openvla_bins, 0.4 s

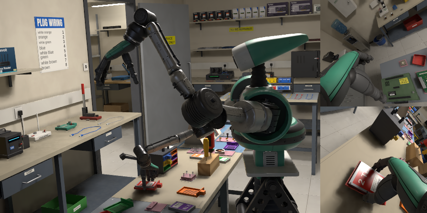R -63 390 1976, 5 98 18, 31 -19 93, 70, tips 15 4 125, 24 89 126, 6 90 125, -10 41 57, -21 40 52. L -135 -82 1286, 6 98 18, 99 -3 -16, 96, tips 15 12 123, 21 -106 124, 4 -106 125, -13 -107 122, -28 -104 102. Base. Camera 763, -6 -98 -18

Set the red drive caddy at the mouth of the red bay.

157 67 157 129 136 130 148 128 128 128 128 128 128 128 128 128 127 129 127 127 129 127 128 128 128 128 128 128 255 128 128 128 128 128 128 128 128 128 128 128 128 128 128 128 128 128 128
